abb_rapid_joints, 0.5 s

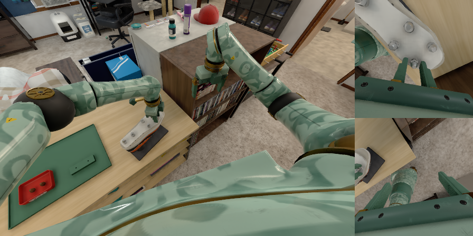R joints 46 38 -34 105 164 164 147, 440 -269 313, 0 0 -100, 0 -100 0, 110. L joints 81 -5 -113 57 114 -77 149, 474 -33 169, 0 0 -100, 90 -44 0, 28. Torso joints 505. Base. Camera 91 -22 710, 53 -17 -83, -31 -95 0
T_ROB_R: MoveAbsJ [45.9,38.0,-33.6,104.6,164.3,164.0,146.6], vmax, fine, tool0;
T_ROB_R: g_MoveTo 110.0;
T_ROB_L: MoveAbsJ [80.6,-4.6,-113.1,57.4,114.4,-77.3,149.1], vmax, fine, tool0;
T_ROB_L: g_MoveTo 28.2;
Set_torso [504.6];
Set_base [0.0,0.0,0.0];

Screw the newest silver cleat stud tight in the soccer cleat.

T_ROB_L: MoveAbsJ [81.0,-4.6,-113.6,57.5,114.8,-76.9,155.6], vmax, fine, tool0;
T_ROB_L: g_MoveTo 0.2;
